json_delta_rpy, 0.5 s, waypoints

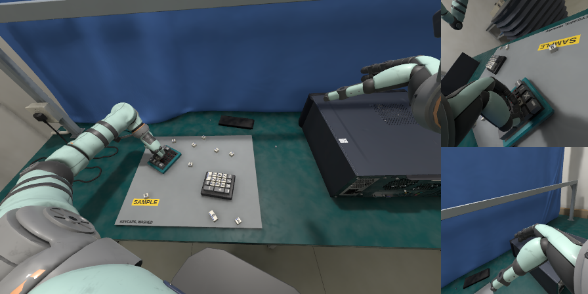R 450 -38 440, 44 70 -56, 86 -51 4, 81, tips 13 -10 103, 18 89 104, 3 90 105. L 389 480 44, 1 5 -100, 8 100 5, 0, tips 14 -30 91, 16 -44 91, 5 -36 62. Base. Camera 142 37 595, 55 31 -77, 43 -90 -6

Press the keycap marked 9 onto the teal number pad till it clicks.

{"right": {"position": {"x": 0.3, "y": -0.8, "z": -0.3}, "rotation": {"roll": 0.0, "pitch": 0.1, "yaw": 0.2}, "index": {"index_x": 0.0, "index_y": -0.1, "index_z": 0.0}, "middle": {"middle_x": 0.0, "middle_y": -0.1, "middle_z": 0.0}}, "left": {"position": {"x": -0.7, "y": 1.2, "z": 1.1}, "rotation": {"roll": 0.1, "pitch": 0.1, "yaw": 0.0}, "thumb": {"thumb_x": 0.1, "thumb_y": -5.3, "thumb_z": -0.4}, "index": {"index_x": 0.5, "index_y": 1.5, "index_z": 0.7}, "middle": {"middle_x": -0.1, "middle_y": -0.5, "middle_z": -0.2}}, "base": {"forward": 0.0, "left": 0.2, "turn_left": 0.0}}
